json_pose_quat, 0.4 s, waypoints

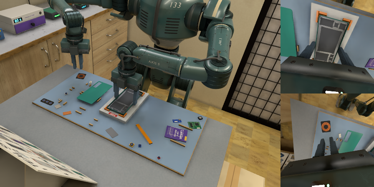R 341 -267 82, 0 0 -100, -48 87 0, 16. L 376 0 41, 0 0 -100, 0 100 0, 75. Base. Camera 996 342 616, -72 -33 -61, -46 88 8
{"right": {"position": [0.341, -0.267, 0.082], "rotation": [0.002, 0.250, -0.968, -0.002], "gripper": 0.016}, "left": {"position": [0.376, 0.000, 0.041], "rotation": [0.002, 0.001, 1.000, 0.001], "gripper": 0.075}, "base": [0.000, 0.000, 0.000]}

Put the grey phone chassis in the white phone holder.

{"right": {"position": [0.341, -0.267, 0.083]}, "left": {"position": [0.376, -0.001, 0.038], "rotation": [-0.002, 0.001, 1.000, -0.004], "gripper": 0.067}, "base": [-0.001, 0.000, 0.000]}
